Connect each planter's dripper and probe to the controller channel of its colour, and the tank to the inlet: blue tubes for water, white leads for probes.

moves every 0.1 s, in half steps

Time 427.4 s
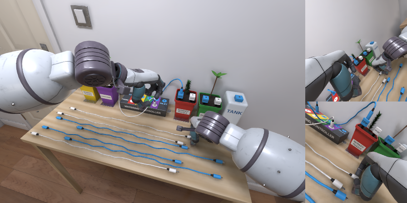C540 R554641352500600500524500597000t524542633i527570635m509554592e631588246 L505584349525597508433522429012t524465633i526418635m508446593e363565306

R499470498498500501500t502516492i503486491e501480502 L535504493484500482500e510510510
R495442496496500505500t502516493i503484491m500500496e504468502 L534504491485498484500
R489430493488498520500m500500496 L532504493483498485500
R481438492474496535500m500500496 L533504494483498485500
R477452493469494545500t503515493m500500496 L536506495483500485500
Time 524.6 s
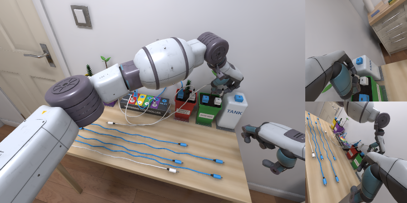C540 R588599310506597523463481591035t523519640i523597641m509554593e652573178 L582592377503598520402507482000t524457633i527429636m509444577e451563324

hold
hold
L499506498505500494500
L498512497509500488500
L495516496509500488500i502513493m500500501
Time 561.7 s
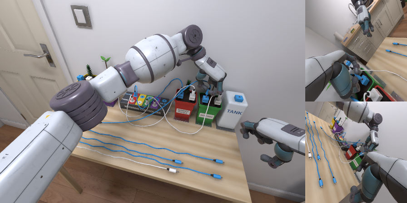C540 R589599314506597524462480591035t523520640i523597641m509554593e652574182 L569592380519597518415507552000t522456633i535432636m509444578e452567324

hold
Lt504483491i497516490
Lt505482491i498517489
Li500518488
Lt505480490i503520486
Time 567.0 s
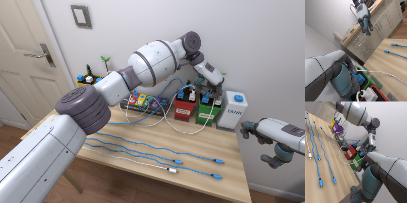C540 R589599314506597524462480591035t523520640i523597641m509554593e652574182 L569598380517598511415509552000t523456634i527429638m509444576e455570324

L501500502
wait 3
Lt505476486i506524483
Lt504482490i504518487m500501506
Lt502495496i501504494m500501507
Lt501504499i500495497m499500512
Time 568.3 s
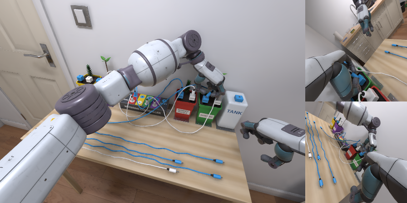C540 R589599314506597524462480591035t523520640i523597641m509554593e652574182 L569597380517598511415509552008t524461633i527420635m509446593e455570324

hold
L500508503i500503498
L500498503i500505498m499498503
L498486504t499500500i500506498m499499502
L498476504t499499500i500507498m499499501
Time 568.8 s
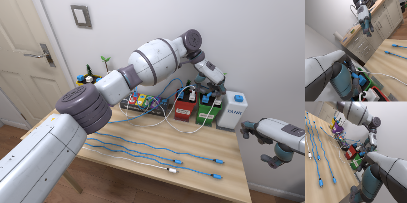C540 R589599314506597524462480591035t523520640i523597641m509554593e652574182 L569596380517598511415509552011t524463633i526418636m508445597e456569324

L498474504m500499501
L500482503t500498500i501509497m500499500
L503492500m500500499
Li500500501m500501498
Li499497502m500501497
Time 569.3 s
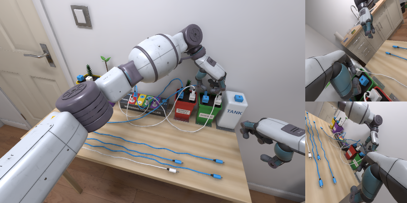C540 R589599314506597524462480591035t523520640i523597641m509554593e652574182 L569592381517598511415509552005t524461634i527426634m508445597e457567323

hold
Li499497501m500501497
Lt500498500i500502500
Lt500494500i501505500
hold
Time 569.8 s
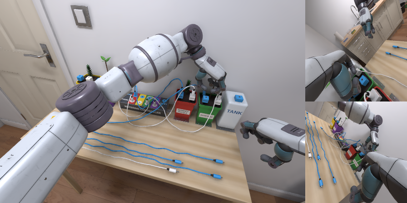C540 R589599314506597524462480591035t523520640i523597641m509554593e652574182 L569592381517598511415508552003t524459633i527426635m508446593e457567323

Li501505500
Lt500497500i500505500
Lt500497500i500505500
Lt500496500i500505500
Lt500496500
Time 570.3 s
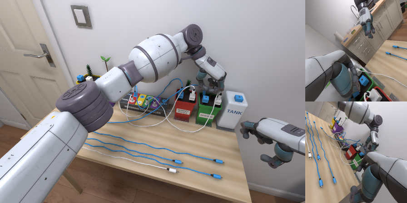C540 R589599314506597524462480591035t523520640i523597641m509554593e652574182 L569592381517598511415508552000t524453634i527433636m508446593e457567323

Lt500496500
Lt501498498i501503498m500500499
Lt501497498i501504498m500501496
Lt501498498i501503498
L500502500t500498499m500500496
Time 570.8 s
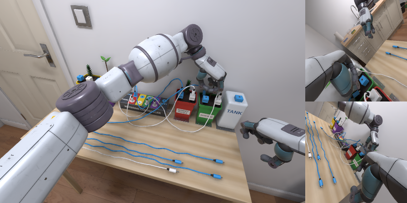C540 R589599314506597524462480591035t523520640i523597641m509554593e652574182 L569592381517598511415508552000t524451633i528435635m508447589e457567323

L500506500i500502499m500500497
L500512500m500499497
L500514500
L500516500e497502502
L500516500t500499499m500500499
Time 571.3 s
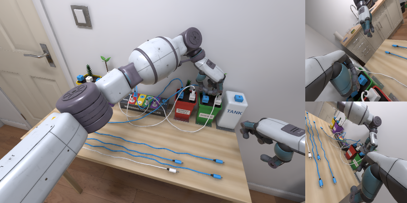C540 R589599314506597524462480591035t523520640i523597641m509554593e652574182 L569595381516598511415508552000t524451633i528435635m508446586e456568324

L500516500i500501499
L500514500t501495497i501505497
L501516502t502489494i503511494
L501516502t503483491i504516490m500499497
L500516500i501515490m501500496
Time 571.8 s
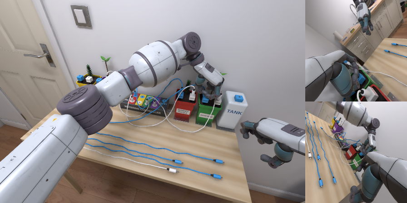C540 R589599314506597524462480591035t523520640i523597641m509554593e652574182 L569599381517598511415509552000t524449632i532437634m508445584e456570324

Li497512492
Li502514491m500500497
Lm500499497
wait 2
Lm500499499
hold
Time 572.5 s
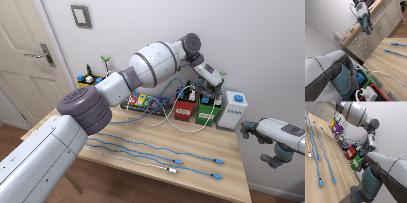C540 R589599314506597524462480591035t523520640i523597641m509554593e652574182 L569600381517598511415508552000t522449632i528437635m509444579e456571324

L500502500
hold
hold
hold
hold
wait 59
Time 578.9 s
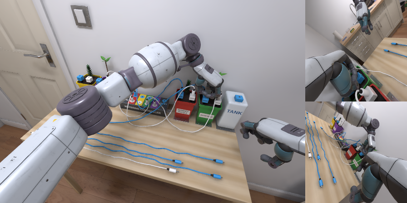C540 R589599314506597524462480591035t523520640i523597641m509554593e652574182 L569600381517598511415508552000t522449632i528437635m509444578e456571324

L499472498i503514491
L498442494500498500500t504492495i502507494m500501503
L490414477500486500500t502505500i499493499m500502509e462460507
L481408462500472500500t502515503i498483501m500501508e426458512
L467414457498458501500t501516504i498483502m500502510
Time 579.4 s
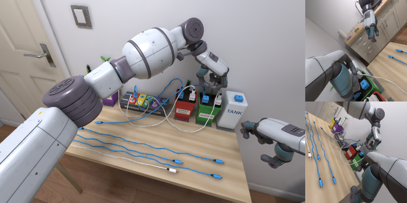C540 R589599314506597524462480591035t523520640i523597641m509554593e652574182 L567583376515598514409508541001t524457633i527426635m509446586e449564325

L461434460496448501500t500512502i498488502m500500507
L459462471493444501500t500505499i499495500
L460476481490444500500e416470500
L459488489487442500500e426466497
L457492493487442503500
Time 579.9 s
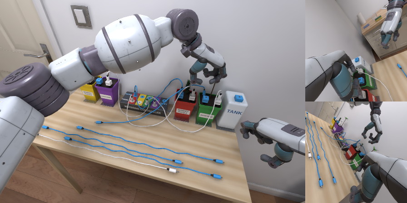C540 R589599314506597524462480591035t523520640i523597641m509554593e652574181 L556575370507599512401508491013t524465633i526418635m509446593e427555326

L455496494487442503500
L456498496488444501500
L456500496488444501500e454466490
L459498496488444501500e467464490
R500500500 L465496497490452503500e478470492
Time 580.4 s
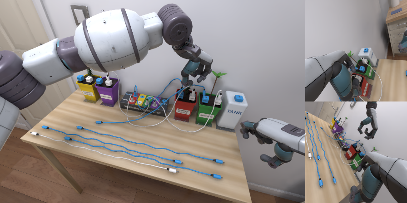C540 R589599314506597524462480591035t523520640i523597641m509554593e652574182 L544575368501600503417503445013t524465633i526418635m509446593e414547323

L475498497492466503500e488480494
L487500500497482502500e495486496
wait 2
L500500500
hold
R496494511503502500500t501504493i501496494 L492500496
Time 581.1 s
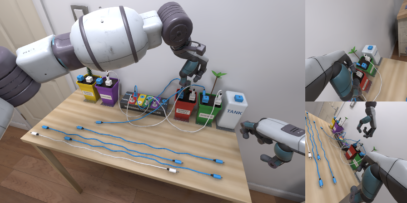C540 R589599314506597524462480591035t523520640i523597641m509554593e652574182 L542575368500600501424500435013t524465633i526418635m509446593e413544323

R487486528507502502500t501507493i501493494 L480502490
R475478552511504501500t501510494i502490495 L463504485500502500500
R464470571517506502500t500510498i501490498 L450506481
R460464582520506502500i501490500e492510577 L440508478499504498500
R460462585521506504500i501490500e489508580 L440508475
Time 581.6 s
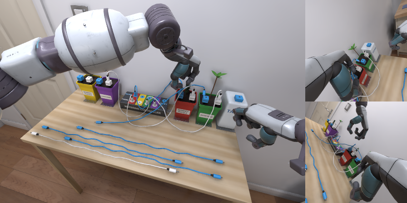C540 R582593328505594533466470589017t524532633i526584635m509554593e651577195 L532576364500600501423501437013t524465633i526418635m509446593e402546321

R461462584521508504500t501504500i501495500 L442506474e439502484
R461464584521508504500t501507500i501496500 L442506474498502501500
R461462584522506503500t500498500i500498500 L440506475498504501500
R460464585521506501500t500502498i501492497m500500497 L440510475498504501500
R460464585521508504500t500498500i500499500m500501500 L442508477
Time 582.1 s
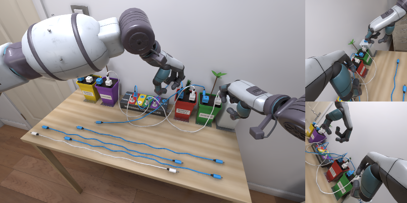C540 R572583350504587549472454585009t524535633i527576635m509554592e647580215 L518578358500600501421501439013t524465633i526418635m509446593e387548316

R460464585521508504500t500503500m500500501 L442506477498502501500
R462470585521506504500t500503501 L440506475498504501500e442506474
R462478588520506502500t500502500i500499500m500500501e463522579 L442506474
R467496591517506502500t500507497i501492497m500500497e461524574 L443508476
R476516592513504500500t500502500i500501500m500501500e459528568 L442504477500502500500
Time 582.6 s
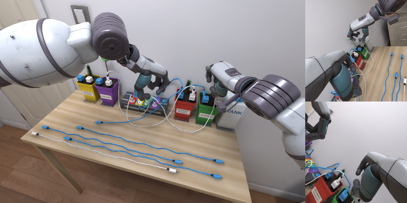C540 R563576373504579561479441578004t524539632i527574635m509554593e638585236 L503579351500600501420500440013t524465633i526418635m509446593e372550310

R485544588508502501500e460538556 L440506475498504501500
R491560583506502501500i499505502m500500502e461538551 L440508475498504501500
R496556569 L451506480
R498544550 L463506485
R499524528502500499500 L480502490497502500500
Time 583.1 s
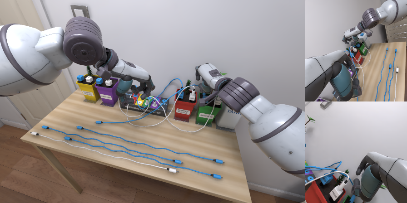C540 R560587392505577564480438576005t524540633i526576635m509554593e629593248 L489581346500600501419500442013t524465633i526418635m509446593e360553303

hold
R501504502 L500500500500500500500
hold
L500500500
hold
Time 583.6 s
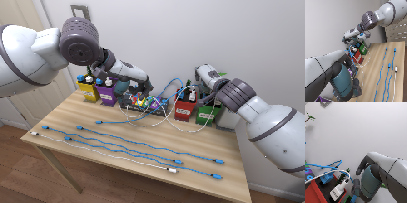C540 R560589393505577564480438576005t524540633i526576636m509554593e628594248 L488581346500600500418500442013t524465633i526418635m509446593e359554302

R501508507
R500516513
R501524517
R502524519
R503524520
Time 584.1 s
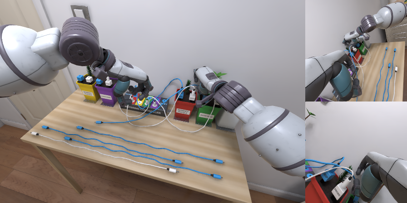C540 R560593397505577564480438576005t524540633i526576636m509554593e627596250 L488581346500600500418500442013t524465633i526418635m509446593e359554302

R500520520
R499516516
R500512510
hold
hold
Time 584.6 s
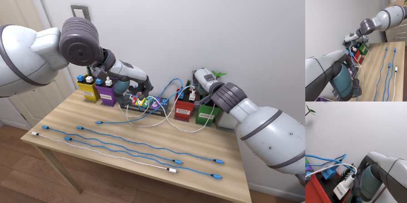C540 R560596400505577564480438576005t524540633i526576636m509554593e625598251 L488581346500600500418500442013t524465633i526418635m509446593e359554302

R500500500
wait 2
Rt500505500i501496500
Rt500506500i501495500
Ri501495500
Rt500504500i500495500
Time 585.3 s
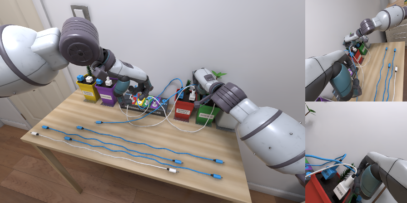C540 R560597400505576564480438576000t524546633i527571636m509554593e625598251 L488581346500600500418500442013t524465633i526418635m509446593e359554302

Ri500495500
Rt500503500i501495500
Rt500504500i501494500
Ri501494499
Rt500503498i500496498m500500499
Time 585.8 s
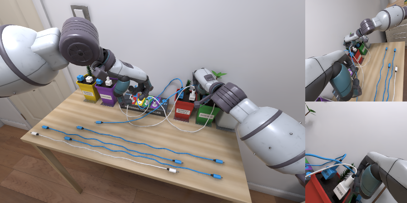C540 R560597400505577564480438576000t525547635i528567637m509554593e625598251 L488581346500600500418500442013t524465633i526418635m509446593e359554302

Rt500508495i501492495m500500497
Rt501512494i502489493m500499496
Rt501513494i503488493m500499496
Rm500500496
Rm500500496
